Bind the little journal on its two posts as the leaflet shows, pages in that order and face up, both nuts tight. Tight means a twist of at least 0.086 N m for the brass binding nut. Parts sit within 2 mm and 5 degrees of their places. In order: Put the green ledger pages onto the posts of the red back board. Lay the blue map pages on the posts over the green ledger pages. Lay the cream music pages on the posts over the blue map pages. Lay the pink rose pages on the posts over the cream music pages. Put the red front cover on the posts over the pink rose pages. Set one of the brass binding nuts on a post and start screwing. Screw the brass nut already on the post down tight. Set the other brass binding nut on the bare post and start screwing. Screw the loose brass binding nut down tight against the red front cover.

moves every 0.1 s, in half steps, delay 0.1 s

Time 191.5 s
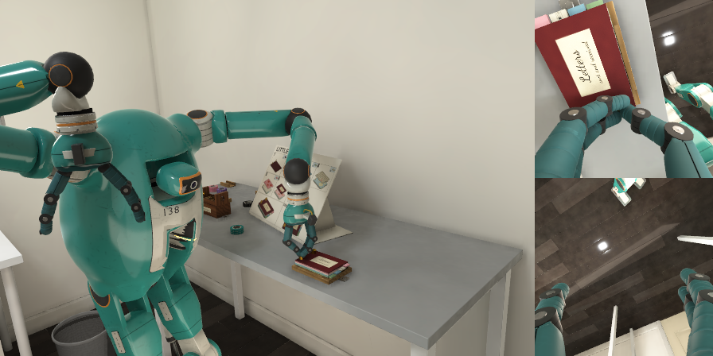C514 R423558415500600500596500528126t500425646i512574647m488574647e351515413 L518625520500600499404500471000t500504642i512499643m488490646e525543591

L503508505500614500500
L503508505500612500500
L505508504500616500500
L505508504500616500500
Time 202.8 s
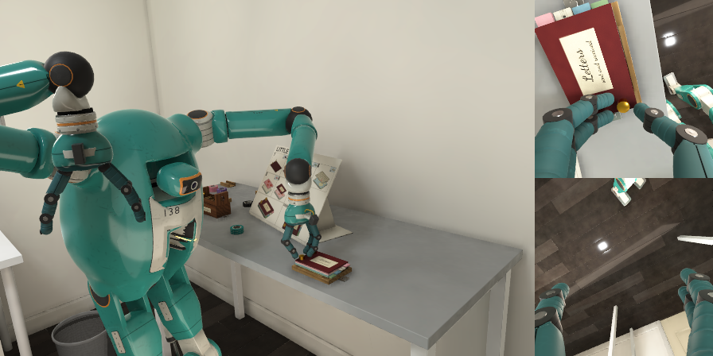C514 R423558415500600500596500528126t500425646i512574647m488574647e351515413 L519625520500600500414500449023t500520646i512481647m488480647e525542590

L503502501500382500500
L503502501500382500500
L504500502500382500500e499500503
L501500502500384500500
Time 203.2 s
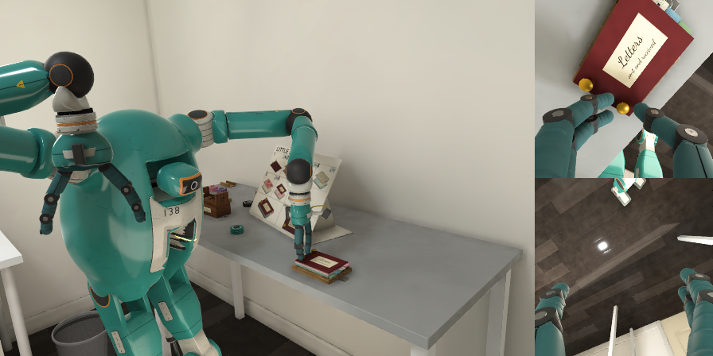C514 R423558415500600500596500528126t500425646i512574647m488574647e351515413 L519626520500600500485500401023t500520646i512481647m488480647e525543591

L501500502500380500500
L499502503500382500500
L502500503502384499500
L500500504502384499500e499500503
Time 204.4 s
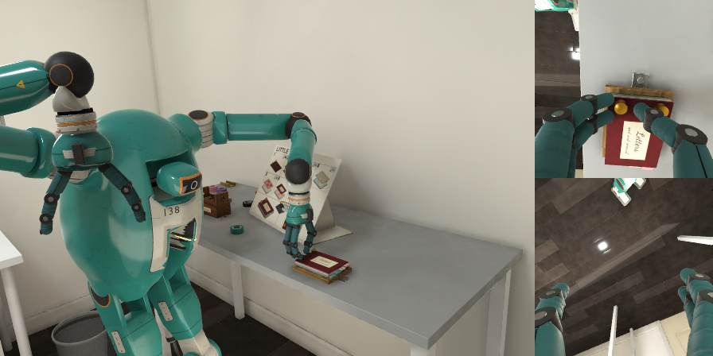C514 R423558415500600500596500528126t500425646i512574647m488574647e351515413 L519626521500600500564500577023t500520646i512481647m488480647e524547593

L500500500500484500500
L500500500500488500500
L500500500500490500500
L500500500500490500500
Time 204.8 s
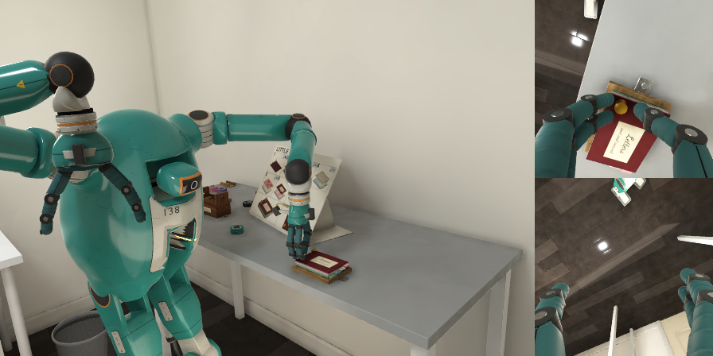C514 R423558415500600500596500528126t500425646i512574647m488574647e351515413 L519626521500600500547500588023t500520646i512481647m488480647e524548593

L500500500500488500500
L500500500500488500500
L500500500500488500500
L500500500500488500500
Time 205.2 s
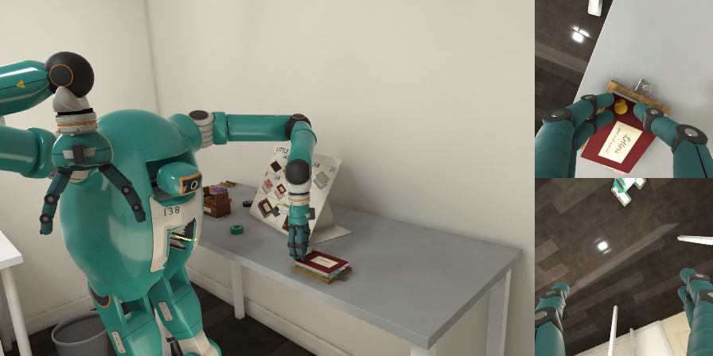C514 R423558415500600500596500528126t500425646i512574647m488574647e351515413 L519626521500600500539500592023t500520646i512481647m488480647e524548593

L499500498500490500500
L492502491500494500500e496542500
L491500487499494498500e484604508
L500500500499486498500e470636520
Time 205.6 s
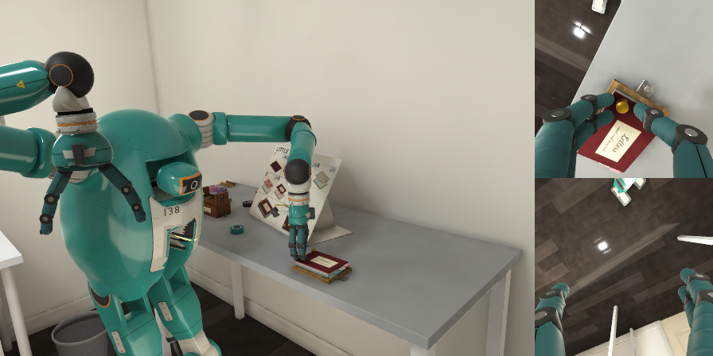C514 R423558415500600500596500528126t500425646i512574647m488574647e351515413 L518626520500600500533500595023t500520646i512481647m488480647e524552593

L507500510500482500500e467614515
L504500507500486500500e472578504
L503500501500488500500e475560495
L501502497502488499500e475556490
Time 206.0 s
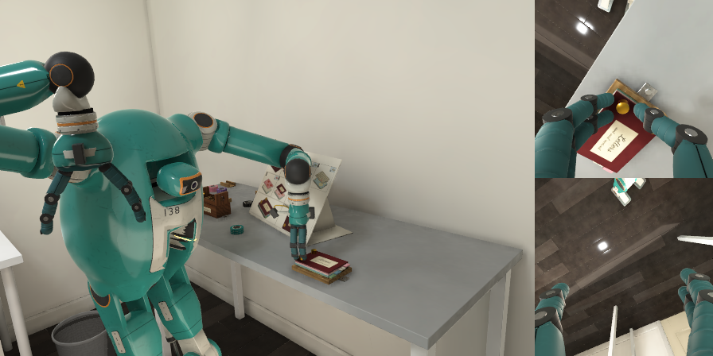C514 R423558415500600500596500528126t500425646i512574647m488574647e351515413 L518626521500600499523501597023t500520646i512481647m488481647e518575596

L500502500501488497500e472556487
L500500500499490498500e475546490
L499500503500494500500
L500500500
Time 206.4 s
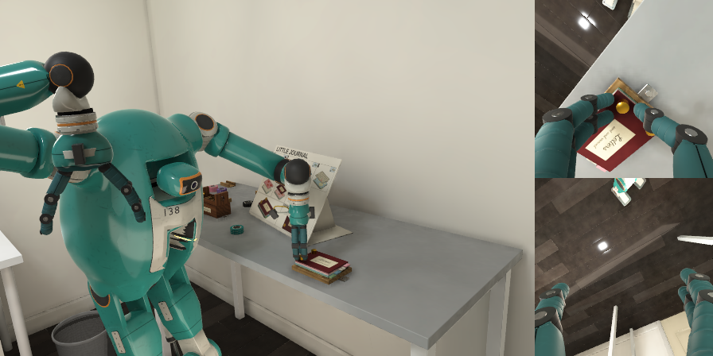C514 R423558415500600500596500528126t500425646i512574647m488574647e351515413 L518626521500600499514501599023t500520646i512481647m488481647e512586594

hold
hold
L498500501t500495500i500505500m500505500
hold
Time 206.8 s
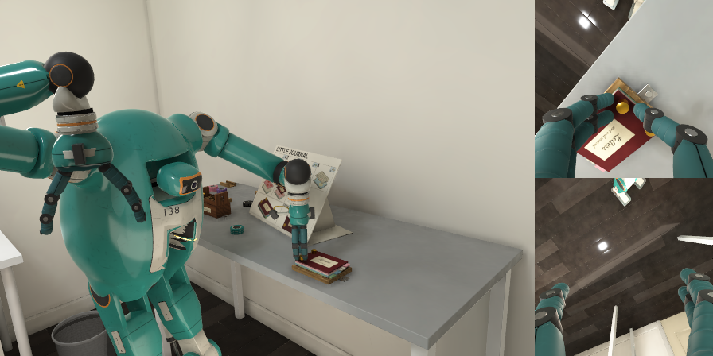C514 R423558415500600500596500528126t500425646i512574647m488574647e351515413 L518626521500600500513500599022t500520646i512481647m488481647e512587594

Lt500495500i500506500m500505500
Lt500495500i500506500m500505500
Lt500495500i500506500m500505500
Lt500495500i500506500m500505500
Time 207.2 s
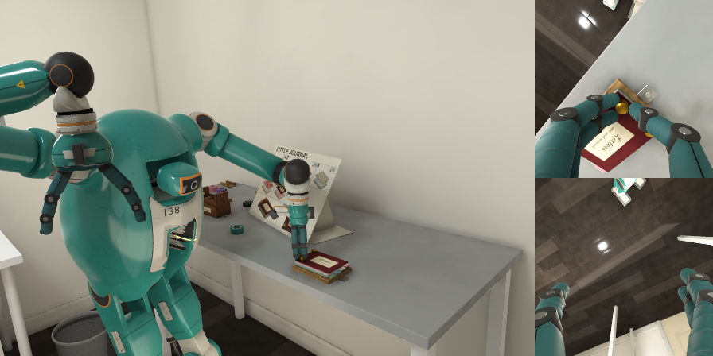C514 R423558415500600500596500528126t500425646i512574647m488574647e351515413 L518626521501600500514500599010t500514646i512487647m488487647e512587594

Lt500499500i500506500m500500499
Lt500500499i500506499m500500499
Lt500490496i500506497m500508497
Lt500482492i500510495m500514495
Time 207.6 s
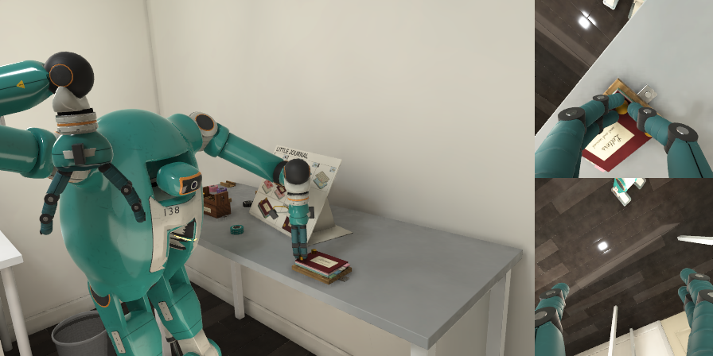C514 R423558415500600500596500528126t500425646i512574647m488574647e351515413 L518626521500600499514500599006t500513646i512493647m488487647e512587594

Lt500481491i500510494m500515494
Lt500487494i500504498m500511496
Li500504498
L498504501501508502500
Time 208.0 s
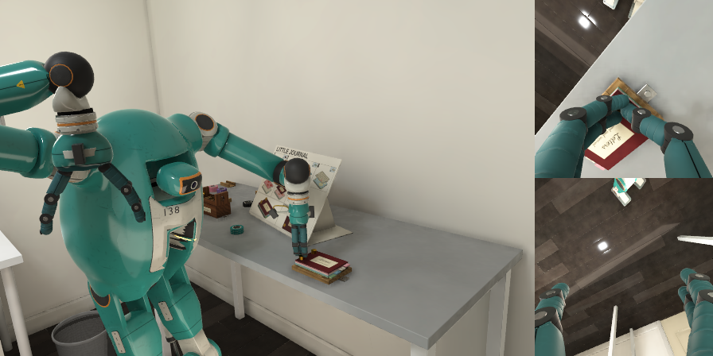C514 R423558415500600500596500528126t500425646i512574647m488574647e351515413 L518626521501600499513500599000t500505643i512498644m488491646e512587594

L500506500500548500500t500491496i500505498m500510496
L501508502500594500500t500490495i500506497
L501510502500616500500m500511495e525452513
L501510502503620501500t500489494i500507497m500512495e524450511
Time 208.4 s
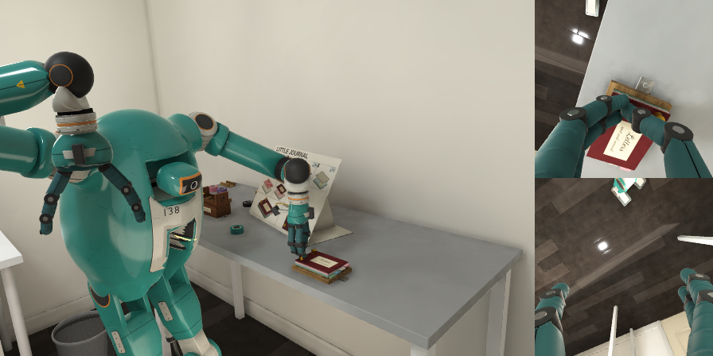C514 R423558415500600500596500528126t500425646i512574647m488574647e351515413 L519626521501600499556500583000t500505643i512498644m488491646e513584595

L503510501503620501500
L503510501501620502500t500487493i500508496m500513494
L502510499501622502500
L500510500500620500500t500486492i500509495m500514493
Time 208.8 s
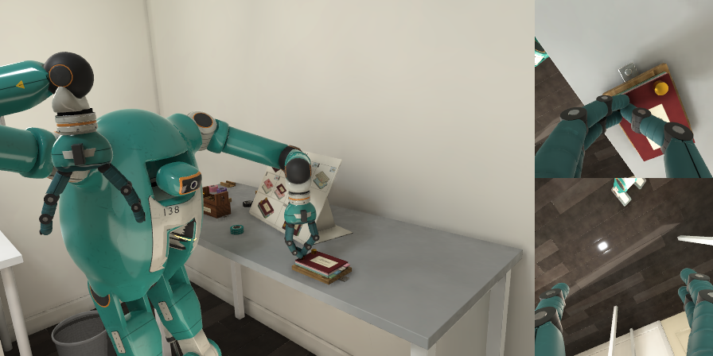C514 R423558415500600500596500528126t500425646i512574647m488574647e351515413 L519626521500600499600500510000t500505643i512498644m488491646e518575596

L500510500500620500500
L500510500503618501500t500484491i500510495m500516493
L498510501503620501500
L498510501502612499500
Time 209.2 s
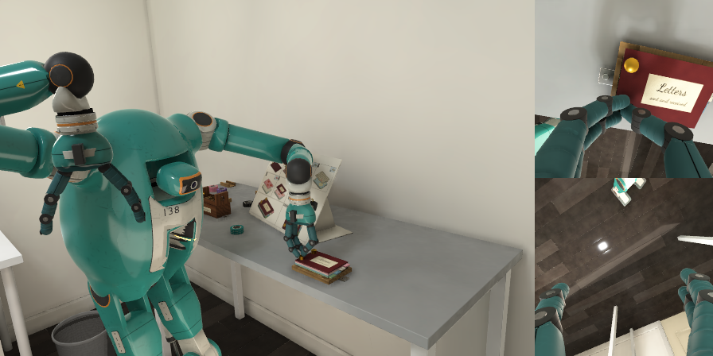C514 R423558415500600500596500528126t500425646i512574647m488574647e351515413 L519626520500600499571499430000t500505643i512499643m488491646e520569596

L498510501500572500500t500483490i500511494m500517492
L499510503500526500500
hold
hold
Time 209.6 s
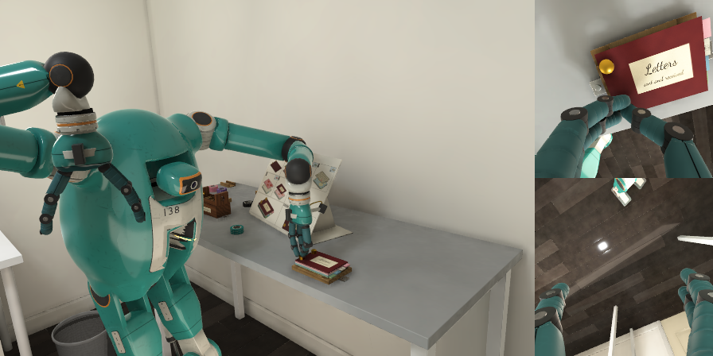C514 R423558415500600500596500528126t500425646i512574647m488574647e351515413 L519626520501600499535499406000t500505643i512499643m488491646e520567596

L498512501503536501500
L498514501503574501500
L498516501500586500500
L497518502500588500500
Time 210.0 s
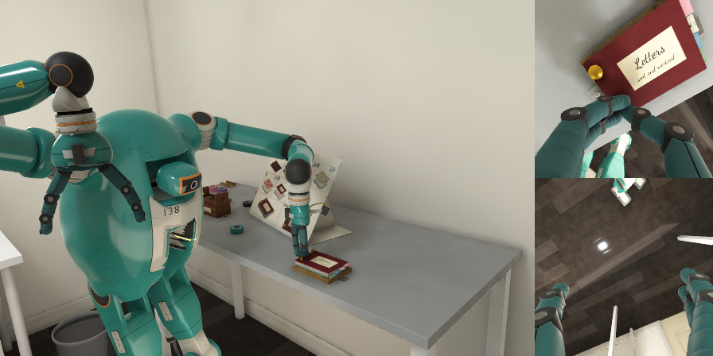C514 R423558415500600500596500528126t500425646i512574647m488574647e351515413 L519626520501600499502499400000t500505643i512499643m488490646e521565595

L497520502503588501500
L497522502503590501500
L498522504501590502500
L496522505501590502500
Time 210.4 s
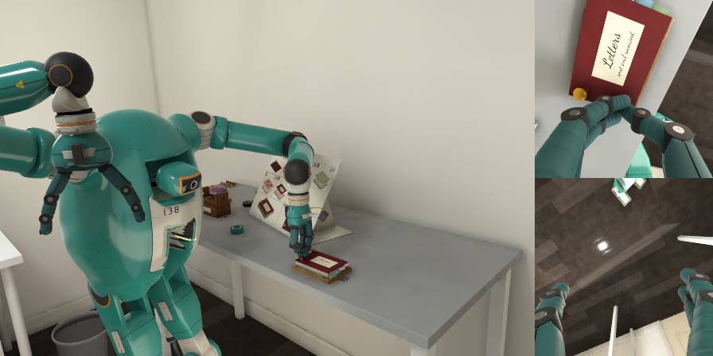C514 R423558415500600500596500528126t500425646i512574647m488574647e351515413 L518626520501600500441500419000t500504642i512499643m488490646e522563595

L496522505500590500500
L499522506500590500500
L499522506501590502500
L499522506503590501500
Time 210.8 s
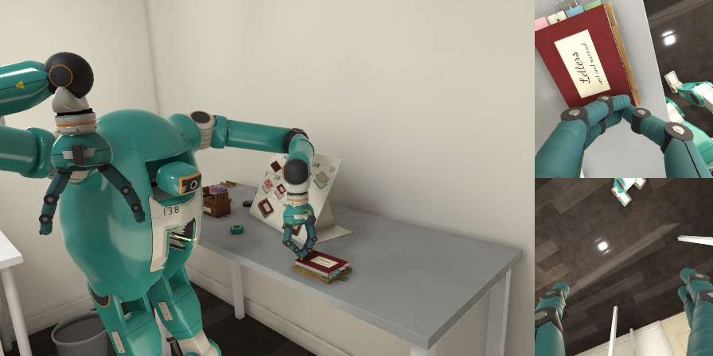C514 R423558415500600500596500528126t500425646i512574647m488574647e351515413 L518626520501600499404501471000t500504642i512499643m488490645e522560595

L499522506501590502500
L499522506501590502500
L499522506500592500500
L499522506500586500500
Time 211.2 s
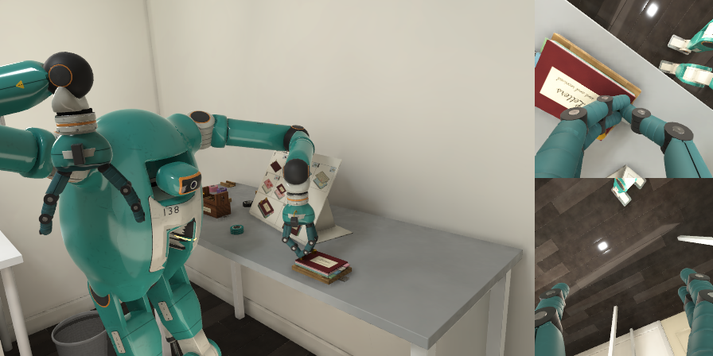C514 R423558415500600500596500528126t500425646i512574647m488574647e351515413 L518626521501600500406501535000t500504642i512499643m488490645e523558595

L500522504501556502500
L500522504501522502500
hold
hold
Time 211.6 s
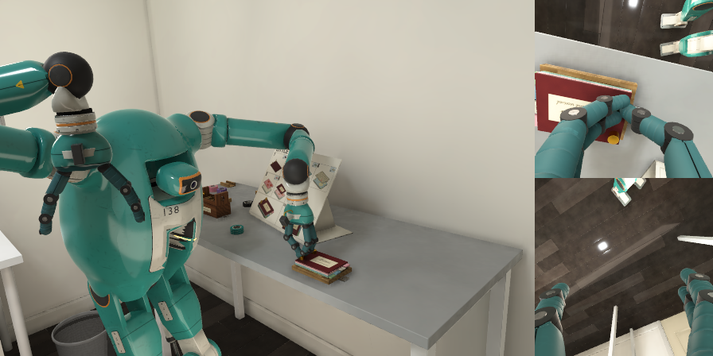C514 R423558415500600500596500528126t500425646i512574647m488574647e351515413 L518626521501600499422501562000t500504642i512499643m488490646e523556595

L499512503t500487493i500507496m500514494
L499502503t500503499i500493501m500501498
L499500503t500519503i500477503m500485501
Lt500525503i500478503m500484501
L503498501t500524504i500469504m500479502
